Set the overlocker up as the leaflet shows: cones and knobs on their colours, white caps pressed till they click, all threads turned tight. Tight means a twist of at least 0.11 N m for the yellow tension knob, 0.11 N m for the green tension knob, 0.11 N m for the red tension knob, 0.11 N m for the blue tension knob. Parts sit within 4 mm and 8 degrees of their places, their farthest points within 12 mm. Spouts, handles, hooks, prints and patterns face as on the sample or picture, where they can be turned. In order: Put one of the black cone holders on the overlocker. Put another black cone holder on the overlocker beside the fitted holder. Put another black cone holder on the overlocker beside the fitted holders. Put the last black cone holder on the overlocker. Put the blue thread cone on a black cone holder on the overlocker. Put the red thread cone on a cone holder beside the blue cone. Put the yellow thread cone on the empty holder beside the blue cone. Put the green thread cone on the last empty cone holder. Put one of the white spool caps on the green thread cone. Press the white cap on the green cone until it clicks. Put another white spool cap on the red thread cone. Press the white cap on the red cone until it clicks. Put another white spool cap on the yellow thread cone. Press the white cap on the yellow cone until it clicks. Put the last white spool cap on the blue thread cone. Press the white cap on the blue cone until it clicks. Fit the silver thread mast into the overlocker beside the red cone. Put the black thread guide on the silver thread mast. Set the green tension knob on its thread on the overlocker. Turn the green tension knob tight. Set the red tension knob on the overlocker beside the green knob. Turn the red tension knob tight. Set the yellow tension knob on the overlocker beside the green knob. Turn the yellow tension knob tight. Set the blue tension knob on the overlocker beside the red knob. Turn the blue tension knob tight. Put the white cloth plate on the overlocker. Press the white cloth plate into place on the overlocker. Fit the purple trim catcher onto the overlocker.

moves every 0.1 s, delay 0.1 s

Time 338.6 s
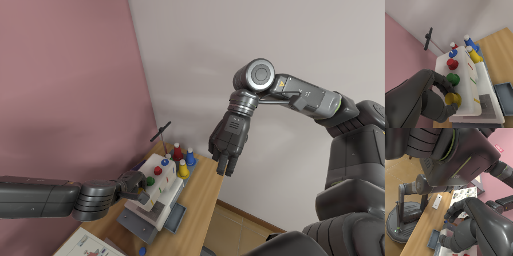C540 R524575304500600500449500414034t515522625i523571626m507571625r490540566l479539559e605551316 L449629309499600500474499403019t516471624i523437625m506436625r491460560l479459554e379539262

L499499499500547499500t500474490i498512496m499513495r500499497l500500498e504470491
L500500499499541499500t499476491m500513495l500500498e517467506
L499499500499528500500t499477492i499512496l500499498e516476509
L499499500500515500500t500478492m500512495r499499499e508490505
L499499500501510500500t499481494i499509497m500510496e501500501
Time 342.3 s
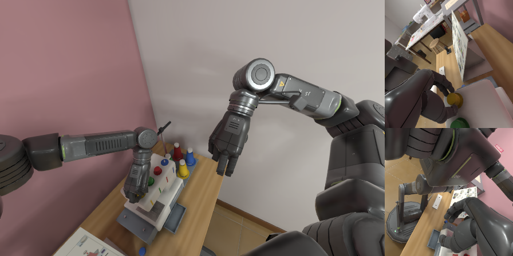C540 R524575304500600500449500414034t515522625i523571626m507571625r490540566l479539559e604551315 L448627309500600500513500599028t515475625i524432625m506432626r490457556l478459551e401554286

L499500499501449500500t500502500r500501504l500501503e470504478
L500500498501449500500m500500499l500500502
L499498498500449500500i499500500r500502503l501500502e468498469
L499498498500449500500r500502503
L499499499501449500500r500501503e472493466
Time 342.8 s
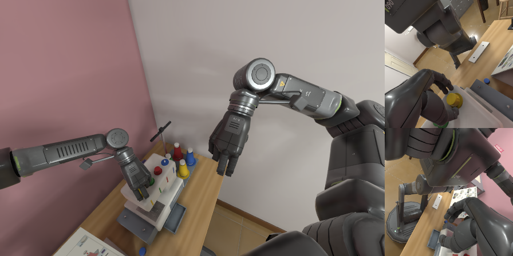C540 R524575304500600500449500414034t515522625i523571626m507571625r490540566l479539559e605551315 L448627309500600500419500559037t515479625i524427625m506427625r490460562l479461556e382555270

L499500499501449500500r500500502l500500502
L500499498501453500500e480485469
L500499498501456500500r500499501l500500502
L501499499500461499500r500499501e495473487
L501499499500470499500
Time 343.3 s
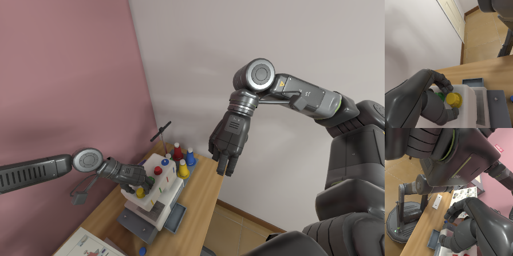C540 R524575304500600500449500414034t515522625i523571626m507571625r490540566l479539559e605551316 L448628309499600500402499481037t515479625i523427625m506427625r490461565l479461559e374549257

L501499500501476500500e512461506
L501499499500484500500
L500498499500493500500
hold
hold
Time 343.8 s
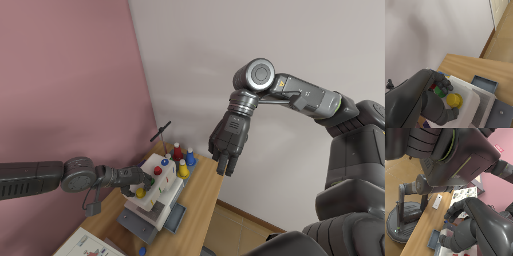C540 R524575304500600500449499414034t515522625i523571626m507571625r490540566l479539559e604551315 L448627309500600500416500446037t515479625i523427625m506427625r490460566l479461559e377534258

L500501498t500498500i500501500
L500503498t500492500i500507500m500506500e497507499
L500502499500502500500t500489500i500511500m501511500e494512497
L500501500500505500500t501491498i500504499m500504499r500500499l500500499e493516496
L500500500500514500500t500500499i500501500m500501500r500500501l501500500e490527494
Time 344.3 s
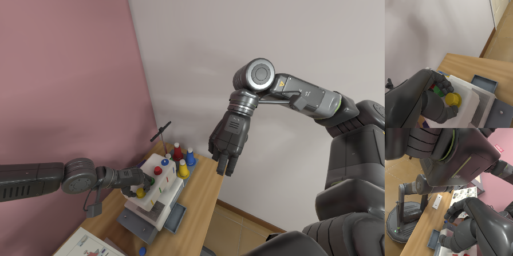C540 R524575304500600500449500414034t515522625i523571626m507571625r490540566l479539559e605551316 L448629309500600500415500447026t515473625i523433626m506433625r490460566l479461559e377537258

L499500499500523500500t500491498i500505499m500504499r499500500
L500499499500532500500t501477493i499512497m500511497r500500498l500500498e495538500
L500499500500541500500t503466486i498518494m499516493r500500497l500500497
L500499499500548499500t504465485i497518494m499516493r500500497
L501499499500551499500t503467486r500500497l501499498
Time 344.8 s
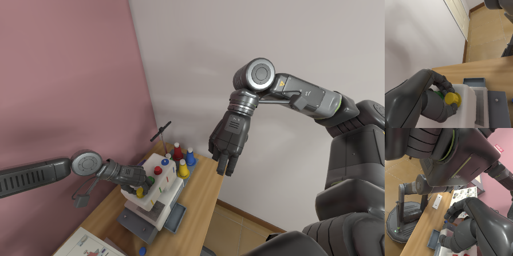C540 R524575304500600500449500414034t515522625i523571626m507571625r490540566l479539559e605551316 L448628309499600500400499492019t516470624i524436625m506436625r490460564l479461558e374553258

L501499499500552500500t503468486i497517494r500500497l501499498e526508535
L501499499500552500500t502470488i498516494m500514494l501499498
L501499499500553501500t502473489i498514495m500512495r500500497l500500498e534500537
L501499498500553501500t501475491i498513496m500511496l500500498
L500499498501552501500t501477492i498511496m500510496r500499497l500500498e533491529
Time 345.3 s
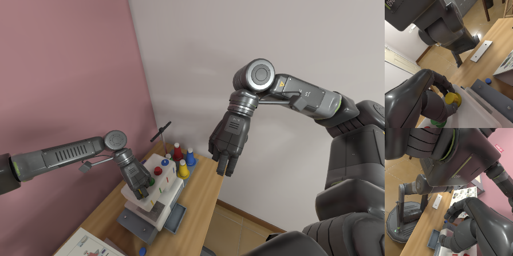C540 R524575304500600500449500414034t515522625i523571626m507571625r490540566l479539559e605551315 L448629309501600500437501577019t516470624i524437625m506437625r490460560l479460554e388559275

L500499498501552501500t500478492m500509496l500499498e533488525
L500499498500552501500t500480494i498510497m500508497
L500499498500553501500r500499499l500499499e527490517
L500499498501549501500l500499499
L499499499501542501500r499499499
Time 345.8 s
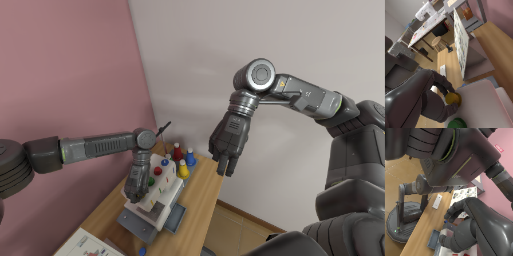C540 R524575303500600500449500414034t515522625i523571626m507571625r490540566l479539559e605551315 L449628309501600500537500593019t517471624i524436625m506437625r490459557l478458552e405554288

L499499499500530501500
L499499499501515501500t498481494r499499499
Lt498482494m500508497
Li498510497
Lr500499500
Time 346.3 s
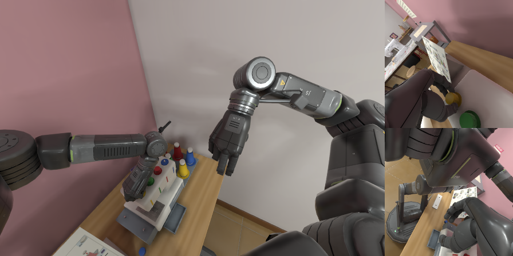C540 R524574304500600500449500414034t515522625i523571626m507571625r490540566l479539559e604551315 L448628309500600499567500574019t517470624i524436626m506436625r490458556l478458551e407553289

L499498498500499500500t499490497i499506498m500504498
L499496498500497500500t500499500i500501500m500501500r500501500
L499495499500490500500t500501500i500499500m500499500r500501500e498496499
L499496499501478500500t500501500i500498500m500498500e496499498
L499497499501466500500t500501500i500498500m500498500e489504494
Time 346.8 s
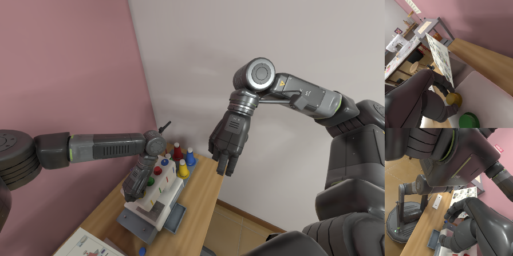C540 R524575304500600500449499414034t515522625i523571626m507571625r490540566l479539559e604551315 L448628309500600500558500581023t516473625i524434626m506435626r490458556l478458551e407553289

L499500498500456500500t500502500i500498500m500498500
L499499499500451500500t500507500i500493500m500493500r500501502l500501501e479507487
L499500499500449500500i500494500r500501506l501502505
L499499499500448500500t499504500r500501506l500501503e472504479
L499499498500448500500l501502505
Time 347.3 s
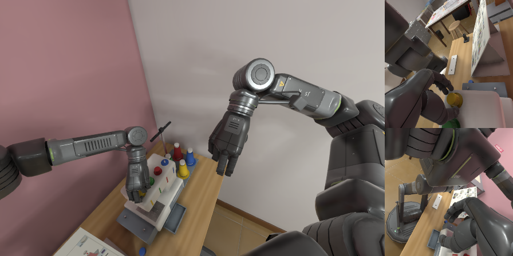C540 R524575304500600500449499414034t515522625i523571626m507571625r490540566l479539559e605551315 L448628309500600500467500594037t516479625i524427626m506427626r490459561l478460555e394556281

L499499498501449500500r500500502l500501504e468500471
L499500498501449500500r500500502
L499499498500449500500r500500502e471496466
L500499498500448499500r500500502l501500501
L500499499501450499500r500500502l501500501e477488467
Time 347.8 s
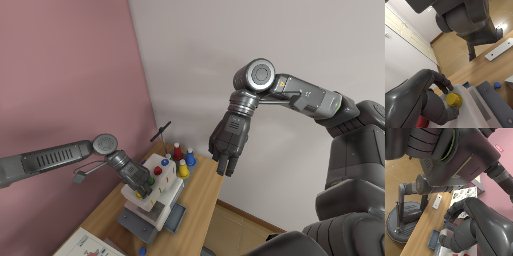C540 R524575304500600500449499414034t515522625i523571626m507571625r490540566l479539559e605551315 L448628309499600499403500525037t515479625i524427626m506427626r490460564l478461559e378555264

L500499499501455500500
L500499499501459500500
L500499499501465500500e496476488
L500498499500471500500
L501498498500477499500
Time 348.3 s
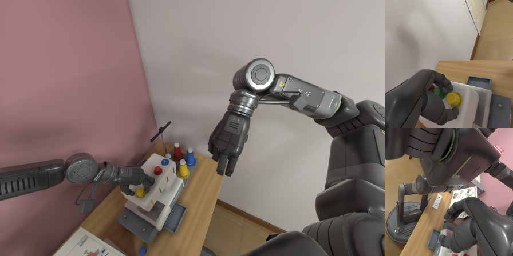C540 R524575304500600500449500414034t515522625i523571626m507571625r490540566l479539559e605551316 L448628309499600500408500460037t515479625i524427626m506427626r490460566l479461559e374546256

L501499498500487499500
hold
L500499500
hold
hold
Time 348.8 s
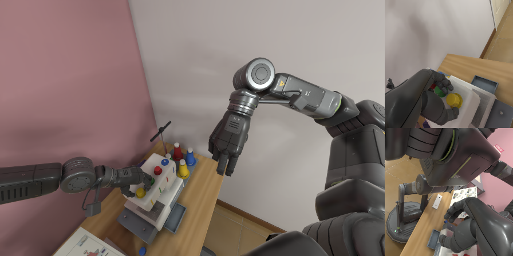C540 R524575304500600500449500414034t515522625i523571626m507571625r490540566l479539559e605551316 L448627309500600500416500446037t515479625i524427626m506427626r490460566l479461559e375540256

L500500499t500498500i500502500m501501500
L500501499t500493500i500508500m501507500e498506499
L500503499t500492500i500507500m500511500e496509498
L499503499500501500500i500507500m500506500e497509498
L499501499500505500500t500500499i500506500m500506500e497511498
L499500499500514501500t500490497i499505498m500504498e496520497
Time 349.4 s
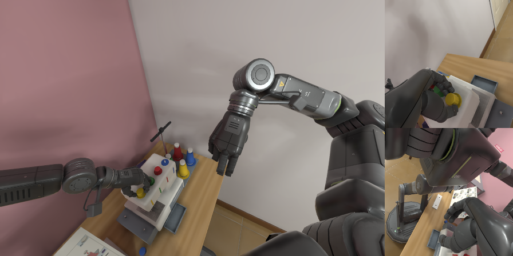C540 R524575304500600500449500414034t515522625i523571626m507571625r490540566l479539559e605551316 L448629309500600500415500447024t515474625i524434626m506435626r490460566l479461559e374543255

L500500499500524501500t501478493i498510496m499510495r500500497l500500498
L500500499500534500500t503469488i497515494m499513493e500533506
L500499499500544499500t503468487i498516494m499514493r500500497l501500497
L500499499500550499500t503467486i498517494m500514493r500500497
L500499499500553500500l501499498
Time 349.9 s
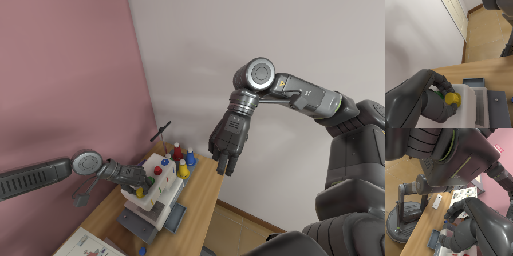C540 R524575304500600500449500414034t515522625i523571626m507571625r490540566l479539559e605551316 L448629309500600500400500505019t516470624i524436625m505437625r490460563l479461557e376559261

L500499498500552500500t502470487i497516494r500500497l500500498e526506535
L500499498500552500500t502472489i497515495m499514494l500500498
L500499498500552500500t501473490i497514495m499512495r500499497l500500498e532498534
L500499498500552500500t501475491l500499498
L500499498501552501500t501476491i498513495m500511495r500499498l500499498e532490528
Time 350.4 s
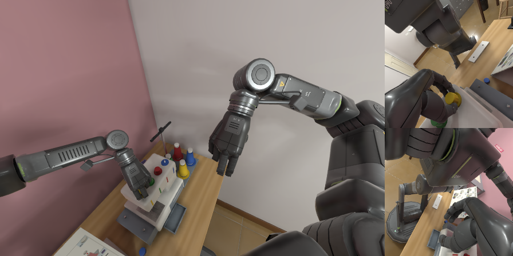C540 R524575304500600500449500414034t515522625i523571626m507571625r490540566l479539559e605551315 L448629309501600500440501580019t516470624i524436625m505437625r490460559l479460554e388561275

L500499498501551501500t500477492i498513496m500510496r500499498l500499498
L499498498500551501500i498512496e528490519
L499498498500552501500r500499499l500499499
L499499498500548501500e520490512
L499499499500541500500
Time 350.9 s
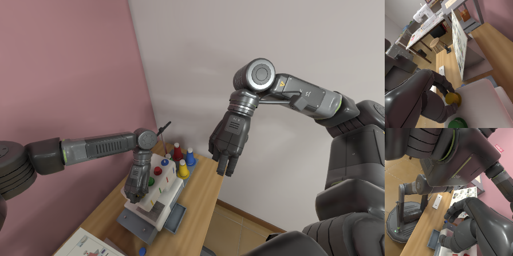C540 R524575304500600500449500414034t515522625i523571626m507571625r490540566l479539559e605551315 L448629309501600500531500595019t516471624i524436625m505437625r490458556l478459551e403557287

L499498499501528500500
hold
L499498498501503501500
hold
Lt499477492r499499499
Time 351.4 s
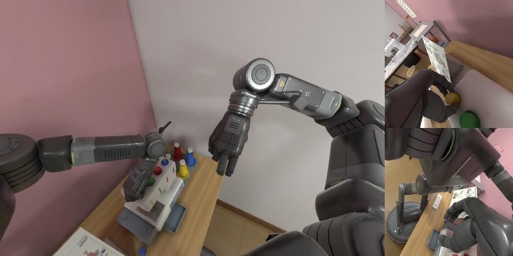C540 R524575304500600500449500414034t515522625i523571626m507571625r490540566l479539559e605551315 L449629309500600500567500574019t516470624i524436625m505437625r490458556l478458551e407555289

L499497499500499500500t499489497i499506498m500505498
L499495499500497500500t500501500i500499500m500501500r500501500
L499495499501487500500m500499500r501501501
L499495499501475500500t500501500i500498500m500499500e493501496
L499498499500464500500t501501500i500498500m500498499e488504493
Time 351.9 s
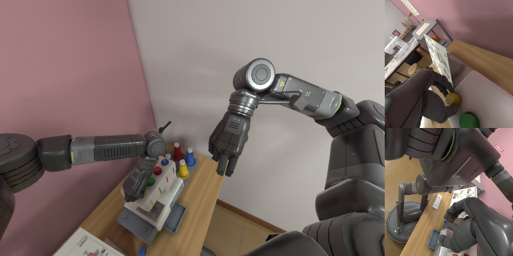C540 R524575304500600500449500414034t515522625i523571626m507571625r490540566l479539559e605551315 L448628309500600500561500579023t516473624i524434625m505435626r490458556l478458551e406555289

L499499499500455500500t501503500i500497500m500497500
L499500498500449500500t500506500i500494500m500493500r500501504l500500502e478507486
L499500498500448499500l500501503
L499499498501449499500t499504500m501496500r499501503l500501503e471504478
L499499498501449500500r499501505l501502505
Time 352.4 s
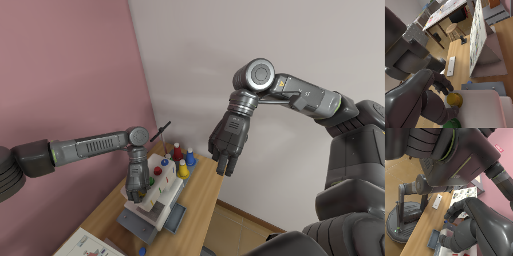C540 R524575304500600500449499414034t515522625i523571626m507571625r490540566l479539559e604551315 L448628309500600500481500598034t516478624i524428625m505429625r491459560l478459553e396558283

L499499499500449500500e470500472
L499500499500448499500r500500504l501501504
L500499498501449500500r500500502l500500502e469497463
L500498498501449500500e473491464
L499499499500450500500r500500501l500500501
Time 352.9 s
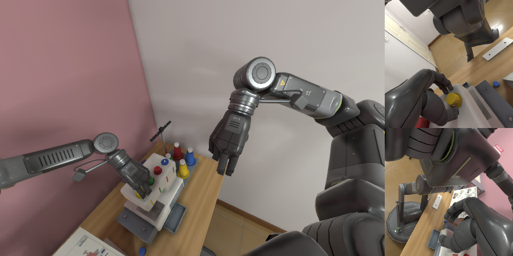C540 R524575304500600500449500414034t515522625i523571626m507571625r490540566l479539559e605551315 L448627309499600500408499540037t515479624i524427625m506427625r490460565l479461559e380558266

L499500499500452500500e483484472
L500499499501457500500e491474482
L501499498501465499500
L501499498501473499500
L501498499500481500500
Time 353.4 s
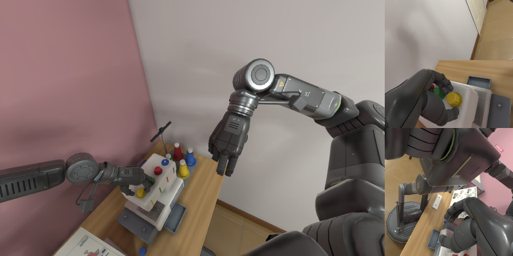C540 R524575304500600500449500414034t515522625i523571626m507571625r490540566l479539559e605551316 L448628309500600500408500460037t515479624i524427625m506427625r490460566l479461559e373548255

hold
L500500499500498500500
hold
hold
Lm500501500
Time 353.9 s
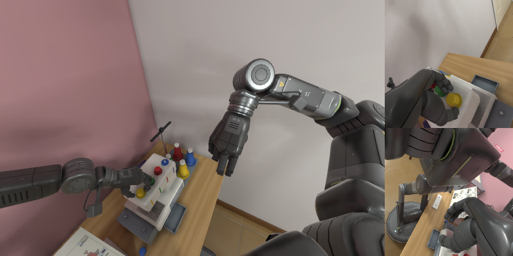C540 R524575304500600500449500414034t515522625i523571626m507571625r490540566l479539559e605551315 L448628309500600500417500445037t515479624i524427625m506427625r490460566l479461559e373545254

L500501499t500494500i500506500m500506500
L500502500t500489500i500511500m500511500
L500502500500502500500t500492499i500504500m500504499r500500499
L500501499500505500500t499500500i500501500m500502500r500500501
L500501499500514500500t500495499i500503499m500504499r500499500e498516499
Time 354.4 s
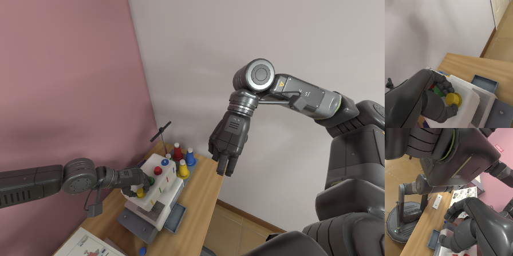C540 R524575304500600500449500414034t515522625i523571626m507571625r490540566l479539559e605551316 L448629309500600500415500447024t516473624i524434625m506434625r490460566l479461559e373545255

L500500499500524500500t501482495i499511497m499511497r500500498l500500498
L499499499500533500500t503468488i498517495m499516493r500500497e502519508
L500499499500540500500t503466485i497518494m499517492r500500497l501500497
L500499499500545499500m500518492r500500497
L500499499500549499500t502468487r500500497l501499498e520513531
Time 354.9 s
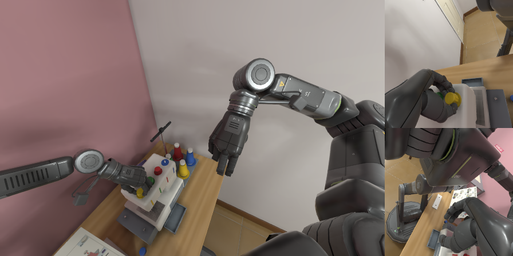C540 R524575304500600500449500414034t515522625i523571626m507571625r490540566l479539559e605551315 L448629309500600500400500499018t516470624i524436625m506437625r490460563l479461557e374554258

L501499499500552500500t502471488i497516494m500516493r500500497l501499498
L501499498500553501500t501473490i498515495m499515494r500500497l500500498e529504535
L500499498500551500500t501476491i498513496m499513495l500500498
L500499498500551500500t500478492i498511496m499511495r500499497l500500498e532498531
L500499498501552501500t500480494i498510497m499510496l500499498
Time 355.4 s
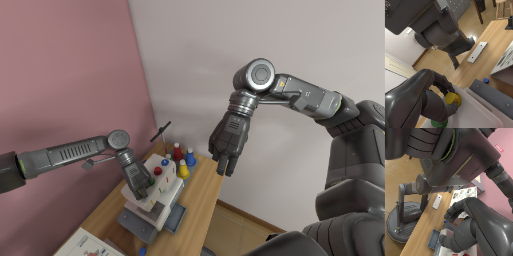C540 R524575304500600500449500414034t515522625i523571626m507571625r490540566l479539559e605551315 L448629309501600500442501581019t516471624i524437625m506437625r490460559l479460554e387559275

L500499498501552501500t500482494i498509497l500499498e530495524
Re499498500 L499499499500552501500m500509496r500499498
L499498499500552501500l500499499
L499499499501550501500t499479493i498510497m500510496r499499499
L499499499501542500500t499478493i498511497r499498499e514492508
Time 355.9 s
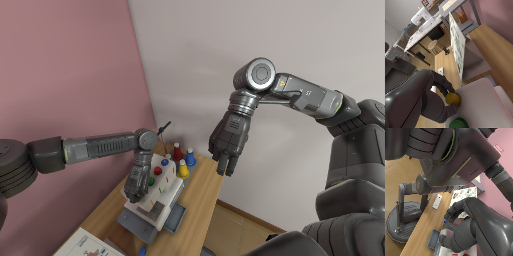C540 R524575304500600500449500414034t515522625i523571626m507571625r490540566l479539559e605550315 L448629309500600499534501594019t517471624i524436625m506437625r490458556l478458551e403557287

L499498499501532500500i498512496m500511495
L499498499501516501500
L499499499501505501500t499479493i498512496
hold
hold
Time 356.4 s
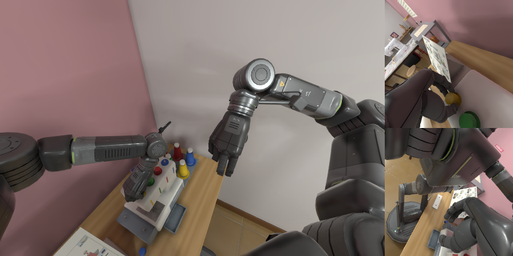C540 R524575304500600500449500414034t515522625i523571626m507571625r490540566l479539559e605550315 L448629309500600500567500575019t516471624i524437625m506437625r490457556l478458551e407554290

hold
hold
L499498499
hold
Lt499480493i498510497m500510495
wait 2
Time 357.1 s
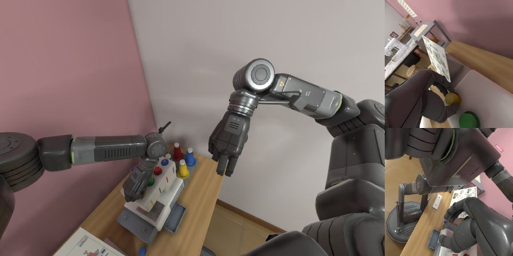C540 R524575304500600500449499414034t515522625i523571626m507571625r490540566l479539559e605550315 L448629309500600500566500575019t516471624i524437625m506437625r490457556l478458551e407554289

L499496499500498500500t499487496i499506498m500507497
L499494499500494500500t500498500i500501500m500501500
L499494499500483500500t501501500i500499500m500499500
L499495498500470500500t501501500i500499500e491502495
L499498498500458499500t501502500i500498500m500499500e486504493
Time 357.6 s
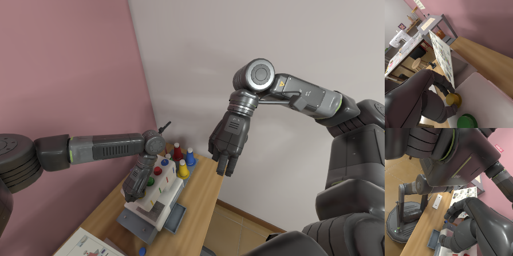C540 R524575304500600500449500414034t515522625i523571626m507571625r490540566l479539559e605550315 L448628309500600500545500589023t515473624i524435625m506434626r490457556l478458551e405555288

L499500499500451499500t500502500i500497500m500498500
L499500499500449500500t500507500i500493500m500492500r500502502l500501502
L499499498500448500500t500505500r500501504l501502503e472505479
L499499498501448500500r500502507l501502506
L499499498501447500500m500499500l500501503e468500471
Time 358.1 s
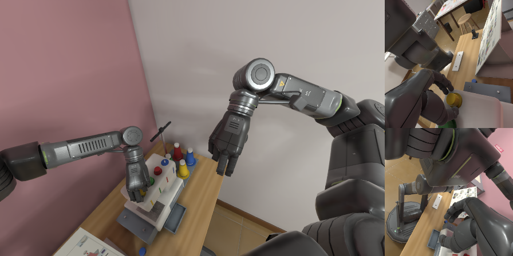C540 R524575304500600500449499414034t515522625i523571626m507571625r490540566l479539559e605550315 L448628309500600500462500593036t515479624i524428625m506427626r490458559l478460553e395558281

L500500498500448499500r500500504
L500499499500448499500r500500502l500500502e469497465
L499499498500448500500r500500502
L499499498501449500500r500500502e476490465
L500499498501453500500l501500502
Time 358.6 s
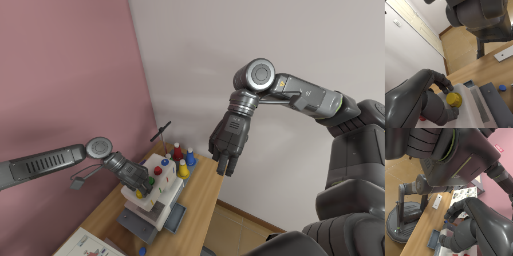C540 R524575304500600500449500414034t515522625i523571626m507571625r490540566l479539559e605550315 L448628309499600499402500520037t515479624i524428625m506427626r490459564l478460558e378557264

L501499499501458500500r500501501e489478480
L501499499500463500500e496471489
L501499499500470500500
L500499499500475500500
L501498499500482499500
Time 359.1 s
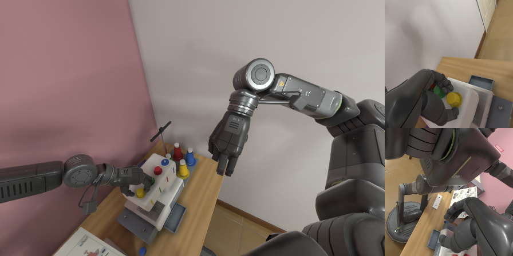C540 R524575304500600500449500414034t515522625i523571626m507571625r490540566l479539559e605550315 L448628309499600500412499452037t515479624i524428625m506427626r490460566l479460559e373545255

L501499499500491499500
hold
hold
L499499499
L499500499t500495500i500506500m500506500
L500502499t500489500i500511500m500511500e497508498
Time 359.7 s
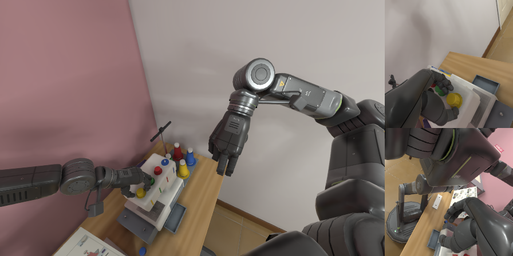C540 R524575304500600500449500414034t515522625i523571626m507571625r490540566l479539559e605550315 L448628309500600500419500442036t515479624i524428625m506427626r490460566l479460559e374542255

L500503499501501500500t500492498i499504499m500504498e497511498
L500502499501503500500t499500500i499502500m500502500e498509498
L499501499500509500500t500493498i499505498m500505498e497512498
L499500499500518501500t502479494i499513497m499512496r500499498l500500498e497519499
L499499499500526501500t503469488i498517494m499516493r500500497
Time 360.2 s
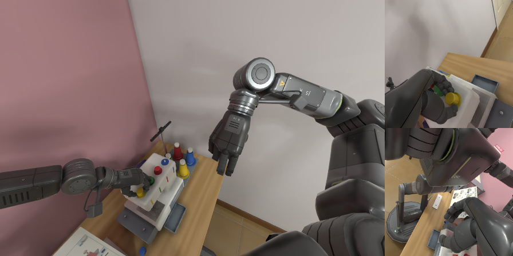C540 R524575304500600500449500414034t515522625i523571626m507571625r490540566l479539559e605550316 L448629309500600500415500447024t515473624i523434625m506434625r490460566l479460559e373546254

L500499499500534500500t503468487i497519494m499517493l501500497e502529507
L500499499500541499500t503468486i497519493r500500497
L500499499500546499500m500516493r500500497l501499498
L500499499500549500500t504469487i497518494l500500498e521510532
L500499499500549500500t504472488i497516494m500515493r500500497l500500498
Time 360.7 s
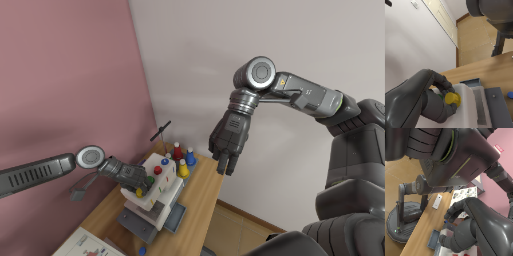C540 R524574304500600500449500414034t515522625i523571626m507571625r490540566l479539559e605550316 L448628309500600500401500511019t515470623i524436625m505436625r490460562l479460556e375559260

L500499499500549501500t504474490i497515495m500514494l500500498
L500499498500548501500t503476491i498514495m500512494r500499497l500499498e529500533
L499499498500545500500t503478492i498513496m500512495l500499498
L499499498500541500500t503478493i498512496m499511496r500499498l500499498e526495524
L499499498501536501500t503479493r500499498e523490520
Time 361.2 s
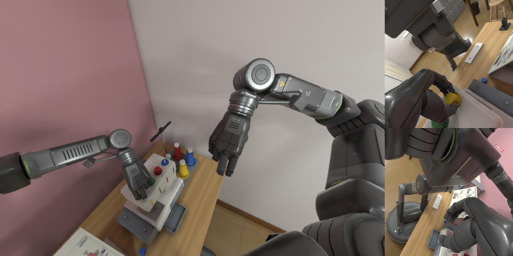C540 R524575304500600500449500414034t515522625i523571626m507571625r490540566l479539559e605550315 L448629309501600500446501584019t515471624i525437625m507436625r490459558l478459553e389561276

L499499499501531501500m499510496l500499499
L498499499500527500500t501478493m500509496r500499499
L498499499500523500500
L499499499500520500500e512495508
L498499499500518501500t498479493r499499500
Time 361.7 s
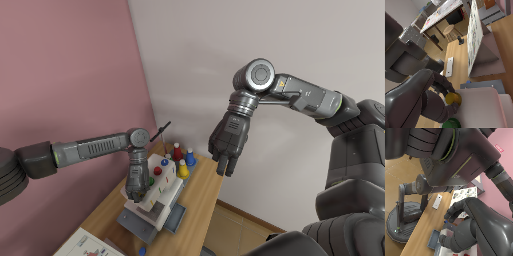C540 R524575304500600500449500414034t515522625i523571626m507571625r490540566l479539559e604550315 L448629309501600500499500600019t518471624i524436625m505437625r490458556l478458551e398559284

L498499499500515501500
L498499499500509500500t496479493
hold
L498499499501501500500t495479493
hold
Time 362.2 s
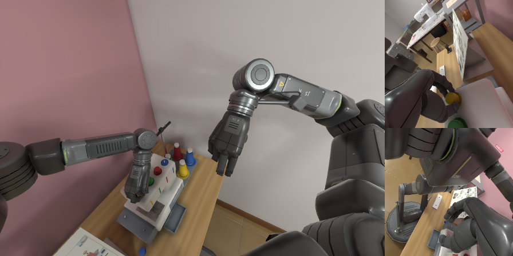C540 R524575304500600500449499414034t515522625i523571626m507571625r490540566l479539559e604550315 L448629309500600499521501598019t519471624i524436625m505438625r490457556l478458551e401558287

Lt494479493
L498499499500501500500
L498499499500504500500
L498499499501510500500t493479492
L498499499501516500500
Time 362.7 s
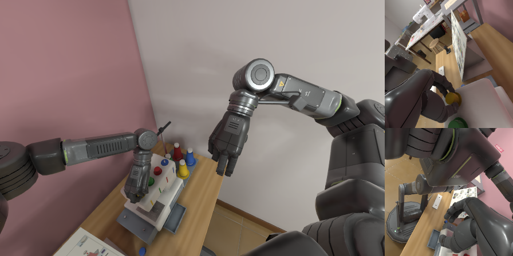C540 R524575304500600500449500414034t515522625i523571626m507571625r490540566l479539559e604550315 L448629309500600499524501597019t519471624i524436625m505438625r490457556l478458551e402558287

L498499499500517501500
L498499499500516501500e507494504
L498499499501510500500
L498499499501504500500t494478492i498513496
hold
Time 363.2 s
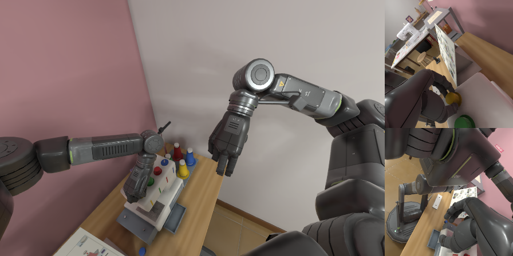C540 R524575304500600500449499414034t515522625i523571626m507571625r490540566l479539559e604550315 L448629309500600500548500588019t518471624i524436625m505438625r490457556l478458551e404556289

hold
Lt496482494i498511496m501507497
Lt497493498i499504499m500503499
Lt500501500i500499500m500499500
hold
Lt499502500i500498500m500498500
Lt499502500i500498500m500498500
L499499499t499505500i500495500m500494500r500500501l500500501
